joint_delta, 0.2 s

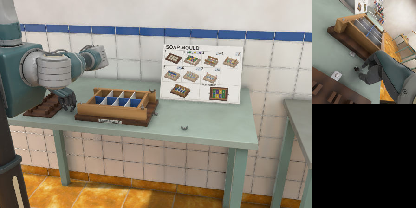R joints 82 -12 -108 88 -102 115 -7, 395 116 25, 3 -8 -100, 32 -95 8, 8, tips 14 30 124, 15 63 125, 6 44 75, -10 40 66, -21 39 59. Torso joints 705. Base. Camera -636 -881 669, 81 41 -42, 45 -89 -1

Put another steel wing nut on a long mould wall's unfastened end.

R494501496498493497500495t500504500i500497500m500500500r500500500l500500500 B500500500
